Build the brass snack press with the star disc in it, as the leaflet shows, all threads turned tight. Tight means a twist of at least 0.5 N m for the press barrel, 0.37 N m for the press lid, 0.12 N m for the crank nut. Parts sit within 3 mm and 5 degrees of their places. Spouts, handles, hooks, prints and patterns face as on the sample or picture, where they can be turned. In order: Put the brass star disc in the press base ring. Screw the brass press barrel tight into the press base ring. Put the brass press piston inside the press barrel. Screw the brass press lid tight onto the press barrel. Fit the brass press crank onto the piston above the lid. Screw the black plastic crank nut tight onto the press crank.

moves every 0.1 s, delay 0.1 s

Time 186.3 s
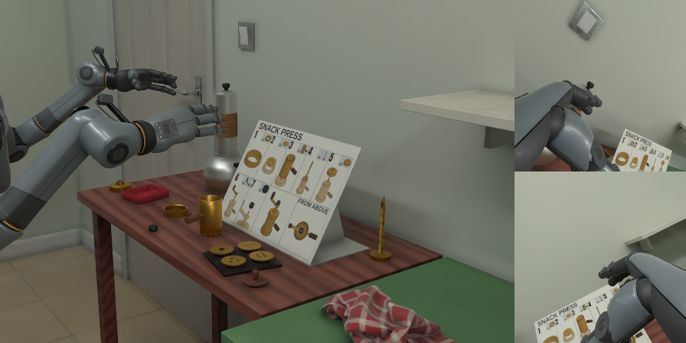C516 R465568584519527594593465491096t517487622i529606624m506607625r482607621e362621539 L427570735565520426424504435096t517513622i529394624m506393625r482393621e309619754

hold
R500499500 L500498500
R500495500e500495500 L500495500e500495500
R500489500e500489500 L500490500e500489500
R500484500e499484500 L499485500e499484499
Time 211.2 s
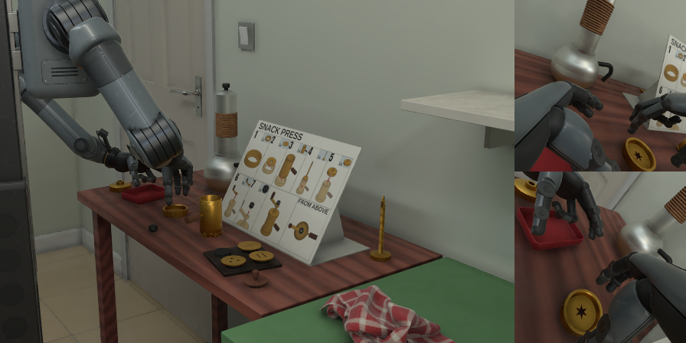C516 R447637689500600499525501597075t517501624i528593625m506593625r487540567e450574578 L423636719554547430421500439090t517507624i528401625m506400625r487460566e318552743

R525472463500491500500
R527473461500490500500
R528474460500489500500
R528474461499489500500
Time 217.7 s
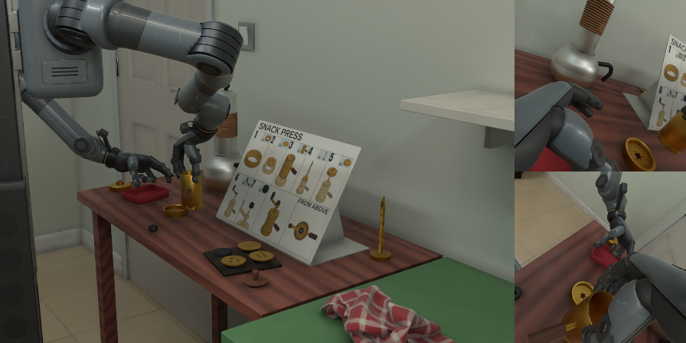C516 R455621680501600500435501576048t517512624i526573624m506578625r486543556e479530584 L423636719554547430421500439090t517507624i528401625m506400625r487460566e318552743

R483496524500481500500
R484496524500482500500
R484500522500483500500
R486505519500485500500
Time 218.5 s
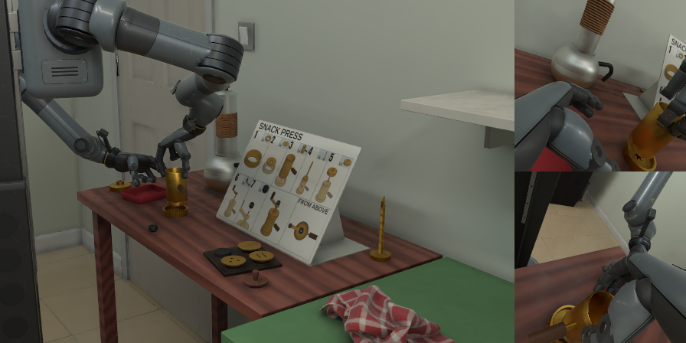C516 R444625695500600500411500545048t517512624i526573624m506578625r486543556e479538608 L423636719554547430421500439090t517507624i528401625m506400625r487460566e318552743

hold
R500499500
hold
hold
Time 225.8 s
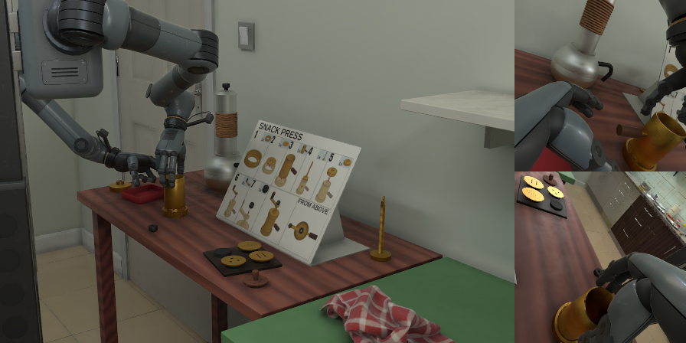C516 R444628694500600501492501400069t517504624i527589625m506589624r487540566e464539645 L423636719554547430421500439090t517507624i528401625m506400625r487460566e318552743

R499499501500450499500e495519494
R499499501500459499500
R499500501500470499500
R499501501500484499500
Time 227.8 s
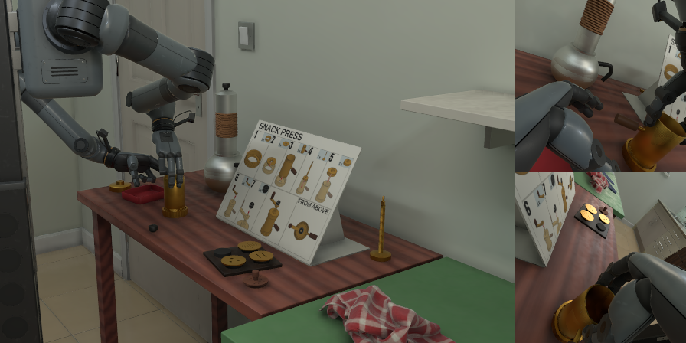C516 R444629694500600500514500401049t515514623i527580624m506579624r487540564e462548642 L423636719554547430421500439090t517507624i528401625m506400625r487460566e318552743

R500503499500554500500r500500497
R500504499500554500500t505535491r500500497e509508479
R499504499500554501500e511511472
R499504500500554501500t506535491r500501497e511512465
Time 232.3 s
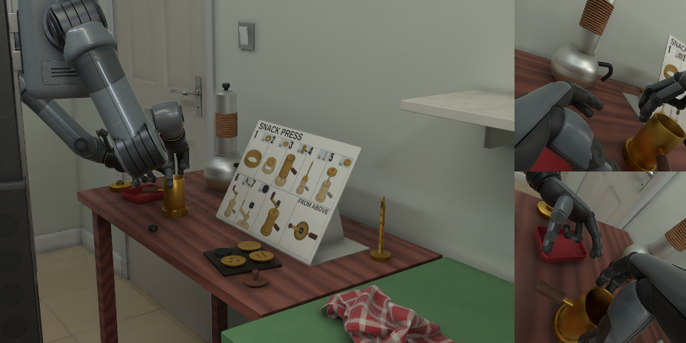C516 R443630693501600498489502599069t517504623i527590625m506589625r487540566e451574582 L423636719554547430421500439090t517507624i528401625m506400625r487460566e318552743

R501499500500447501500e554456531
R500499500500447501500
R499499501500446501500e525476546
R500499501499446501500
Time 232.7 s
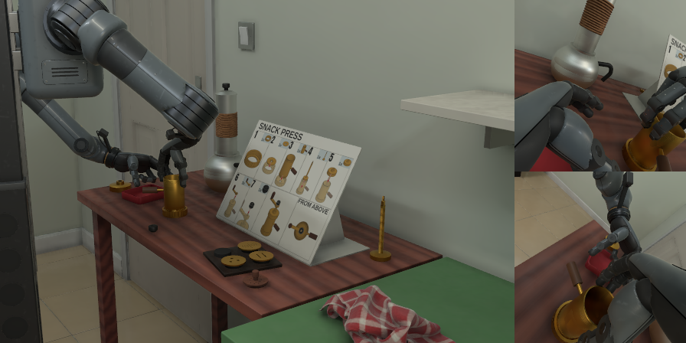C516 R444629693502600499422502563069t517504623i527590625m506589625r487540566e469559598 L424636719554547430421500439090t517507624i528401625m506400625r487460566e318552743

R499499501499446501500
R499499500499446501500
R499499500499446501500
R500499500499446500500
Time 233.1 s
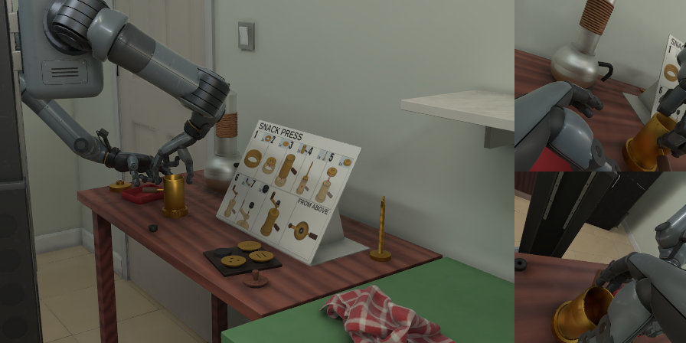C516 R444629694501600500400501499069t517504623i527590625m506589625r487540566e470556614 L424636719554547430421500439090t517507624i528401625m506400625r487460566e318552743

R500500499499446500500
R499500499499446499500
R500499500500446499500e489486536
R500499500500446499500
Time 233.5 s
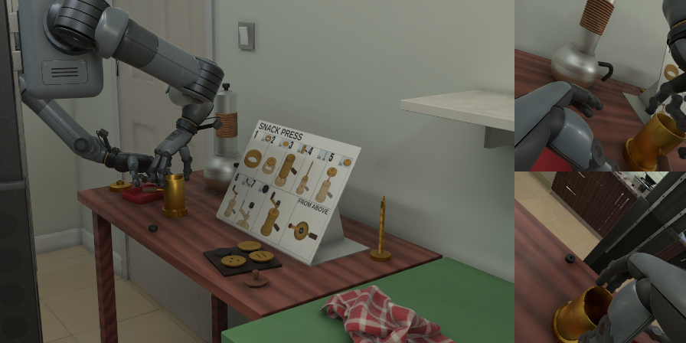C516 R444629694500600500438500421069t517504623i527590625m506589625r487540566e465550636 L423636719554547430421500439090t517507624i528401625m506400625r487460566e318552743

R500500500499447499500
R500500500499447499500
R501499500500448499500e497494508
R500499500500457500500
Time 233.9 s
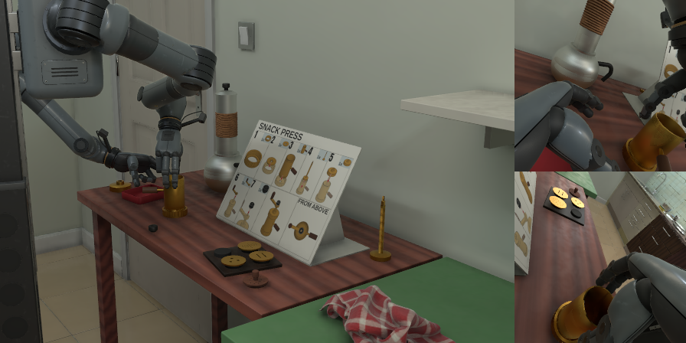C516 R444629694500600500503500400069t517504623i527590625m506589625r487540566e463546643 L423636719554547430421500439090t517507624i528401625m506400625r487460566e318552743

R499500500500468500500
R500500500500482500500
R500500500
hold
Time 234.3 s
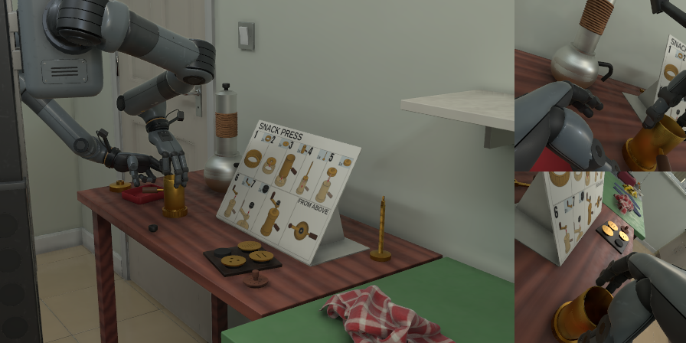C516 R444628694500600500550500413069t517504623i527590625m506589625r487540566e463543644 L423636719554547430421500439090t517507624i528401625m506400625r487460566e318552744

hold
R500502500t500506500i499494500m500495500e499506498
R500503500e498509497
R500502499t500506500i499495500m500495500e499506497
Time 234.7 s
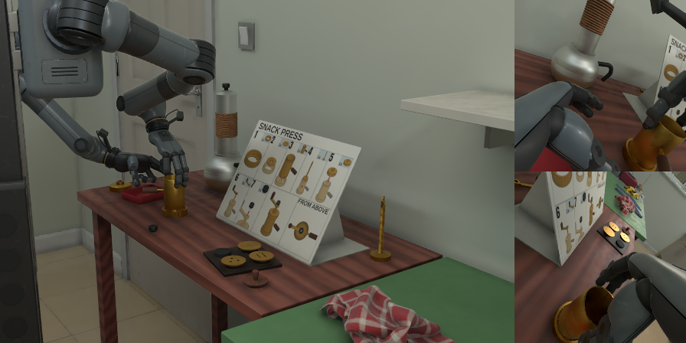C516 R444629694500600500550500413066t517505623i527588625m506588625r487540566e463544644 L423636719554547430421500439090t517507624i528401625m506400625r487460566e318552743

Rt500505500i500495500m500495500
Rt500505500i500495500m500495500
Rt500499500i500495500m500495500
Rt500499500i500500501m500495500
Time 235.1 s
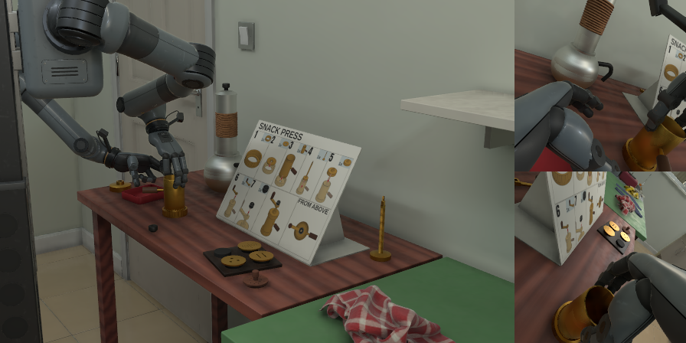C516 R444629694500600500550500413054t517511623i527581625m506581625r487540566e463545643 L423636719554547430421500439090t517507624i528401625m506400625r487460566e318552744

R500500500500502500500t500507500i500497500m500497499
R499501501500512500500t501521498i499491499m500492498r500500498
R499502501500524500500t503533493i499485497m500486496r500500497
R500502500500538500500t504535492i499483497m500484495r500500497
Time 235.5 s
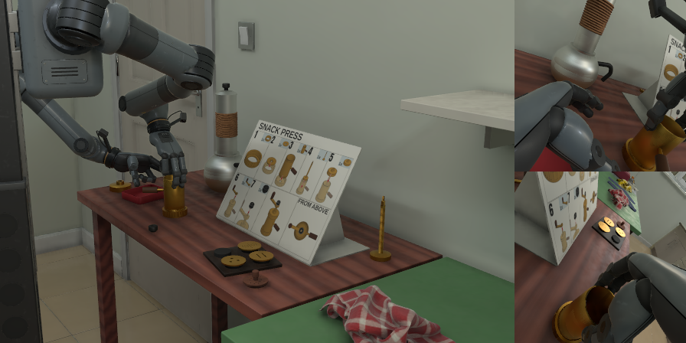C516 R444629694500600500539500408050t516513623i527580625m506579625r487540565e463546643 L423636719554547430421500439090t517507624i528401625m506400625r487460566e318552743

R500503500500548500500t504535492i498481497m500482495r500500497e498510494
R500504499500552500500r500500497e504500495
R499504499500553500500r500500497e508501488
R499504499500553500500r500500497e509509479
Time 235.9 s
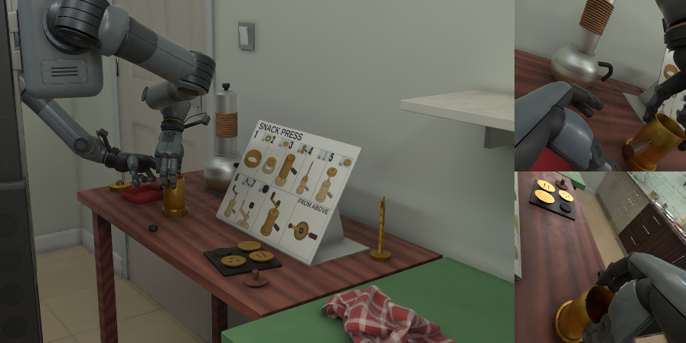C516 R444630694501600500472500404049t516514624i527580625m506579624r487540561e462549641 L423636719554547430421500439090t517507624i528401625m506400625r487460566e318552743

R499504500500554501500e510513471
R499504500500554501500t505535491r500501498e510513465
R499504500500553501500e508516458
R499504500500553500500e504520452
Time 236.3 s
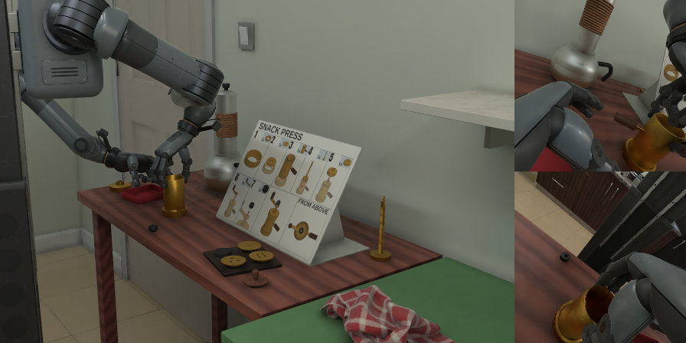C516 R444630694501600499412500452049t516513624i527579625m506579624r487541558e467553629 L423636718554547430421500439090t517507624i528401625m506400625r487460566e318552743

R499504500500554500500r500501499e501519449
R499504500501554500500e498516448
R499505500501553500500e494514449
R499505500500553501500
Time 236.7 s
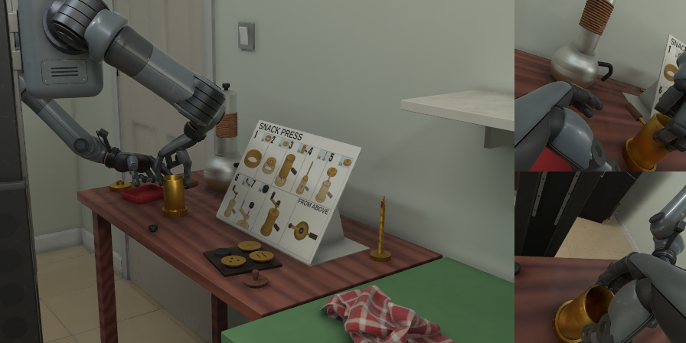C516 R444630694501600499404501528049t517513624i527579625m506578624r487542557e468560608 L423636718554547430421500439090t517507624i528401625m506400625r487460566e318552744

R500505501500553501500
R499505501501553500500
R499504500501553500500e457534462
R499504500501553500500e442542471
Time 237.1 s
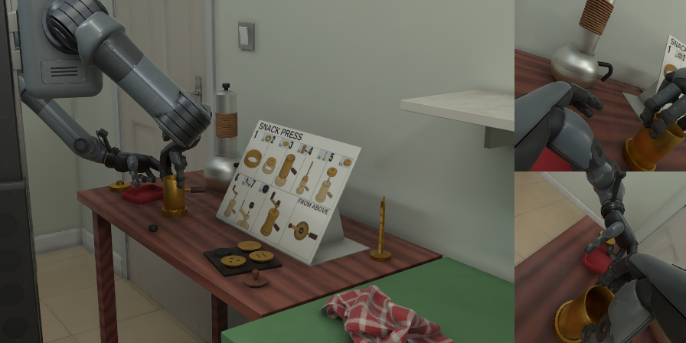C516 R444631693501600498451502587049t517513623i526579625m506578624r487542557e462567589 L423636718554547430421500439090t517507624i528401625m506400625r487460566e318552744

R500504501500554500500
R500504501500553499500
R500504501500553499500
R500504500500554499500
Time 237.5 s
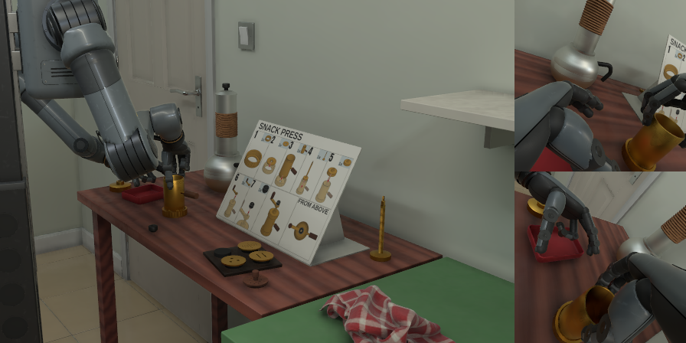C516 R443631693500600498526502597049t517513623i526579625m506578624r487542557e435584581 L423636718554547430421500439090t517507624i528401625m506400625r487460566e318552743

R500504500500554499500e433517526
R500504500500554499500e450510532
R500504500500551499500e461505537
R500504500500543499500e468501535
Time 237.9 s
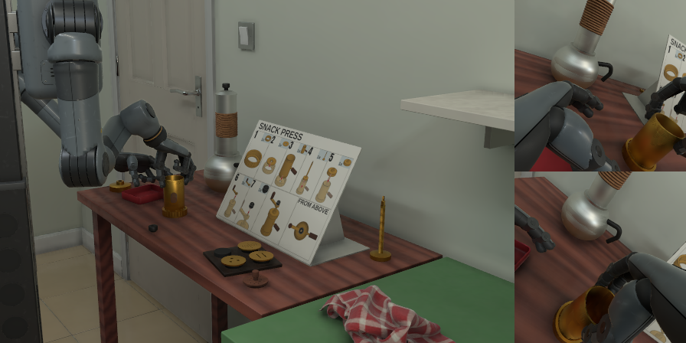C516 R443632693499600499587501550049t516513623i526579625m506578624r487542557e408592591 L423636719554547430421500439090t517507624i528401625m506400625r487460566e318552743

R500504500499533500500e477499530
R499504500499519500500
hold
hold
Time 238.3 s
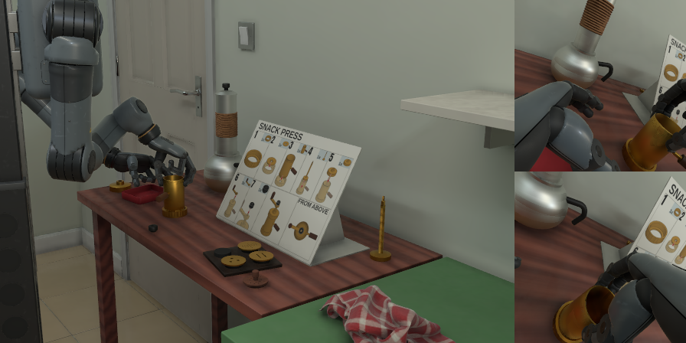C516 R442632693500600498599501512049t516513623i526579625m506578624r487542557e398592603 L423636719554547430421500439090t517507624i528401625m506400625r487460566e318552743

hold
R500502500t503527495i499487498m500488497r500501499
R500500500t501509499i500495499m500496499r500501500
Rt500499500i500501500m500501500r500499500
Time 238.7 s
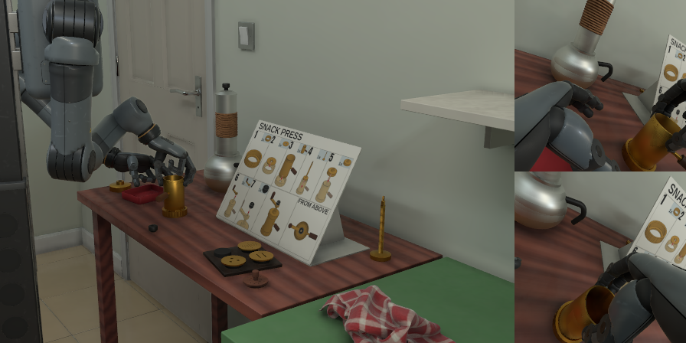C516 R442632693499600498599501512050t516513623i526579625m506579624r486543557e398592604 L423636719554547430421500439090t517507624i528401625m506400625r487460566e318552743

R500499500t500499500i500501500m500501500r500499501
R500498500t500499500i500501500m500501500
R500497500500498500500t500498500i500502500m500502500
R500497500500488500500t500495500i500505500m500505500r500500501
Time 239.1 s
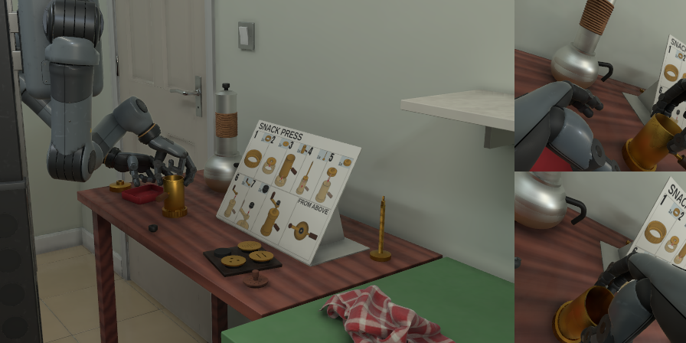C516 R442631693499600498599501513054t516510623i527581625m506581624r487542558e398592604 L423636719554547430421500439090t517507624i528401625m506400625r487460566e318552743

R500498500500476500500t501491500i501509500m500510500r500499505
R500500500500463500500t501494500i501506500m500507500r500499505
R500500500501453500500t501498500r500499506e541497461
R500500500501448500500t500501500r500500504
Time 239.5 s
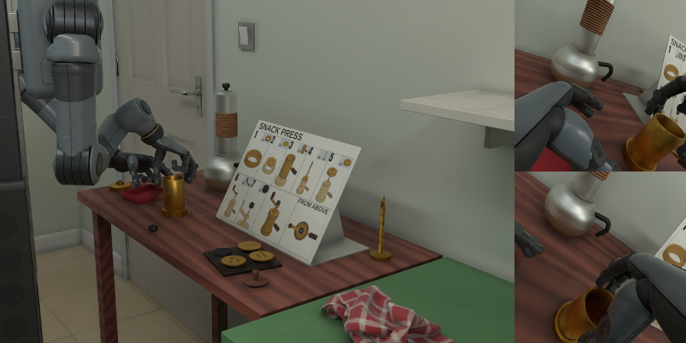C516 R442631693500600497586502552070t517503623i527589625m506589624r487541562e404592596 L423636719554547430421500439090t517507624i528401625m506400625r487460566e318552743

R501500500500447500500r500500503
R501500500500448500500r500500502
R500499500501448501500
R500499500500448501500
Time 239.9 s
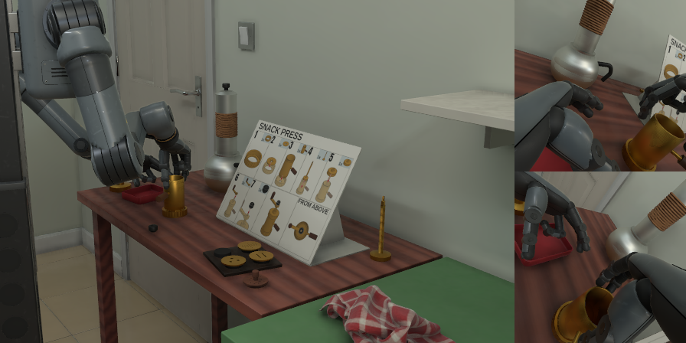C516 R443631693501600498516502599069t517504623i527589625m506589624r487540566e435584581 L423636719554547430421500439090t517507624i528401625m506400625r487460566e318552743

R501499500500448501500
R501500500500447501500
R501500500500447501500
R501499500500448501500e539466539
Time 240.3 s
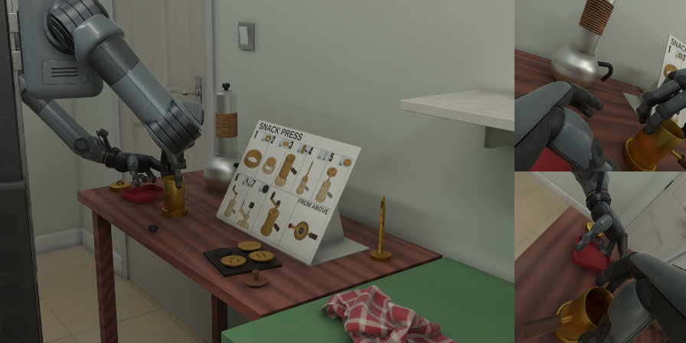C516 R444630693502600499451502587069t517504623i527589625m506589624r487540567e457571585 L424636719554547430421500439090t517507624i528401625m506400625r487460566e318552743

R500499501499448501500
R499498501499447501500
R499498501499447501500
R499499500499447501500
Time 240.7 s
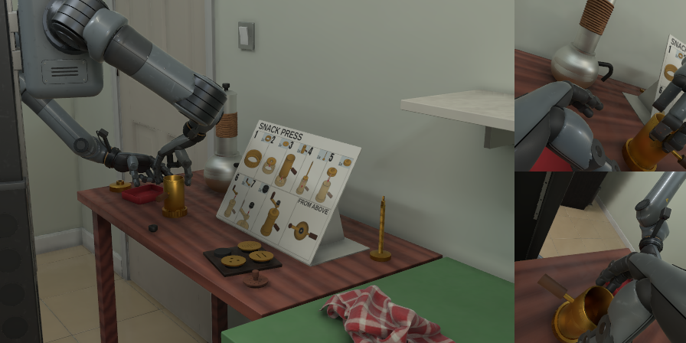C516 R444629694501600500404501528069t517504623i527589625m506589624r487540567e469559603 L423636719554547430421500439090t517507624i528401625m506400625r487460566e318552743

R499500500499447501500
R500500500499447500500
R500499500499448500500
R500499500499448500500
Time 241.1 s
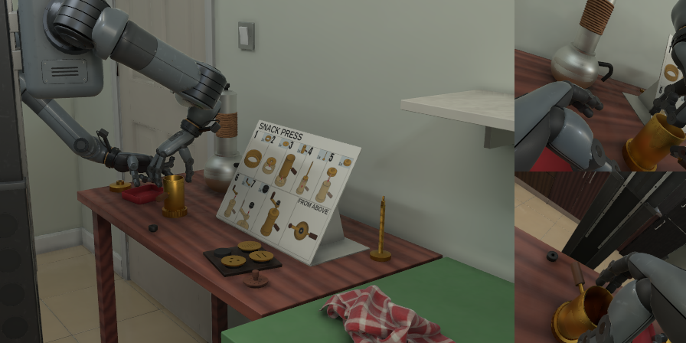C516 R444629694500600500416500445069t517504623i527589625m506589624r487540567e467553628 L423636719554547430421500439090t517507624i528401625m506400625r487460566e318552743

R500500500500447499500
R500500500500447499500
R500499500499447499500e493484524
R500499500499448499500
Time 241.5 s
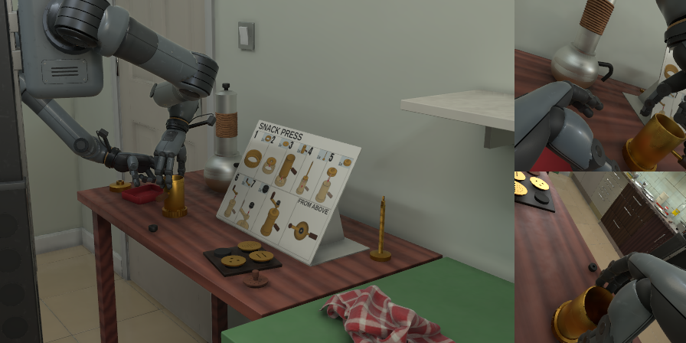C516 R444629694500600500479500402069t517504623i527589625m506589624r487540567e463548641 L423636719554547430421500439090t517507624i528401625m506400625r487460566e318552743

R500500500500450499500e497491512
R500500500500458500500e499498502
R500499500500468500500
R500500499500482500500
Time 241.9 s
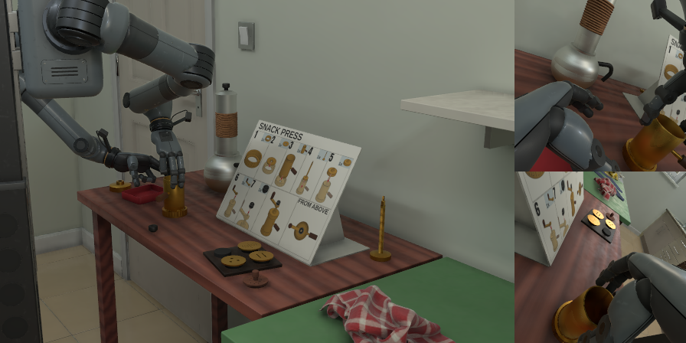C516 R444629694500600500536500407069t517504623i527589625m506589624r487540567e463546643 L423636719554547430421500439090t517507624i528401625m506400625r487460566e318552743

hold
hold
hold
R500501500t500506500i500495500m500495500e499506498
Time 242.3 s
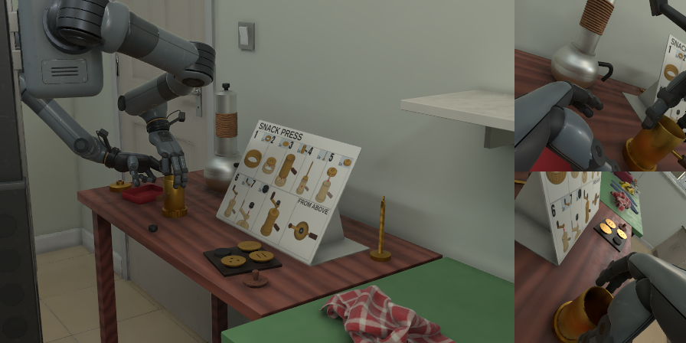C516 R444629694500600500546500411069t517504623i527589625m506589624r487540567e463545643 L423636719554547430421500439090t517507624i528401625m506400625r487460566e318552744

R500503500e498509497
Rt500505500i500495500m500495500e498506498
Rt500505500i500495500m500495500
Ri500495500m500495500
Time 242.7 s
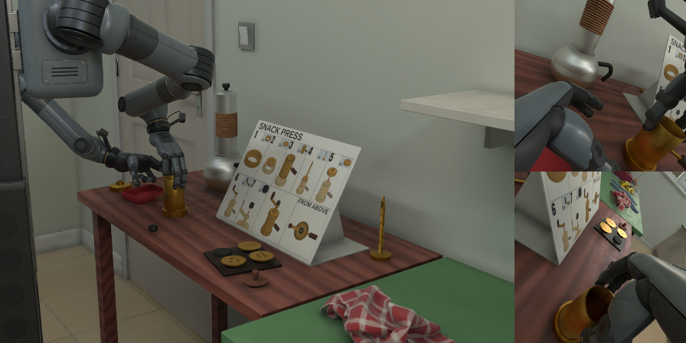C516 R444630694500600500546500411058t517510623i527584625m506584624r487540567e463547642 L423636719554547430421500439090t517507624i528401625m506400625r487460566e318552743

Rt500504500i500495500m500495500
Rt500499500i500501500m500499500
R500500500500502500500t501512499i500494499m500495499r500500499
R500501500500512500500t502525496i499488498m500489497r500500497
R500502500500524500500t503535492i499483498m500484496
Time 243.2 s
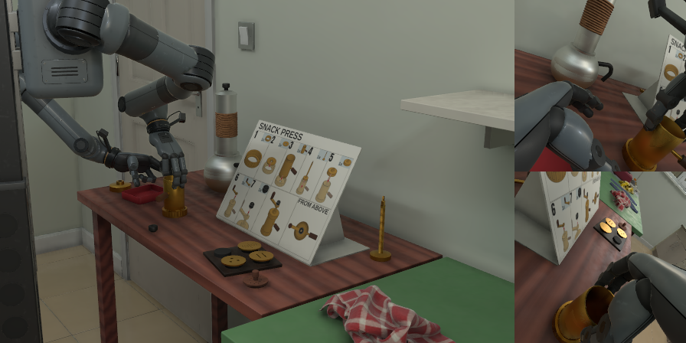C516 R444630694500600500545500411053t517512623i527581625m506580625r487540566e462547642 L423636719554547430421500439090t517507624i528401625m506400625r487460566e318552744

R500502500500537500500r500500497
R500503499500546500500t504534492i499481497m500482496r500500497e500505498
R499504499500551500500r500500497e506498495
R499504499500552500500m500483496r500500497e508504486
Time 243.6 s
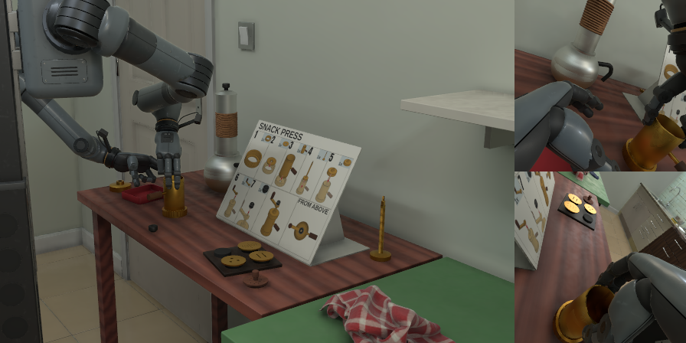C516 R444630694501600500487500401049t516514623i527580624m506579624r487540562e462550640 L423636719554547430421500439090t517507624i528401625m506400625r487460566e318552743

R499504500500552500500e508510477
R499504500500552501500t504535491r500501497
R499504500501553501500
R499504500501553500500
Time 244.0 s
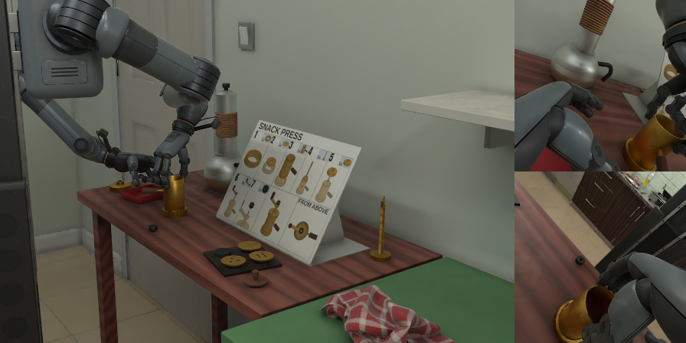C516 R444630694501600499428500430049t516514623i527580624m506579624r487541559e465553633 L423636719554547430421500439090t517507624i528401625m506400625r487460566e318552743

R499504501500552500500r500501499
R499505501500552501500
R499505501501552500500
R499504501501552500500e491518448
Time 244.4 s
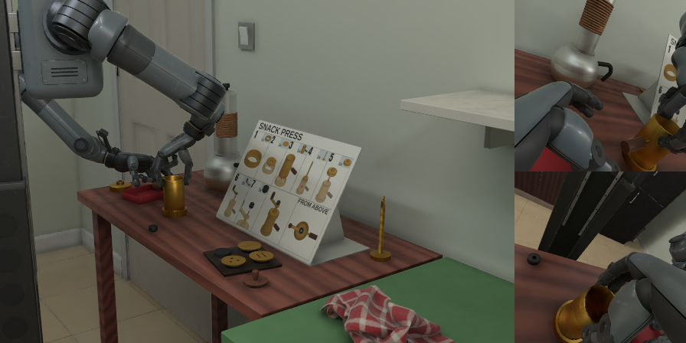C516 R444630694501600499400501500049t517513623i527580624m506579624r487542557e468559614 L423636718554547430421500439090t517507624i528401625m506400625r487460566e318552744

R499505501500552500500
R500505501500553500500
R500505501501552500500
R500505501501552500500e457532463
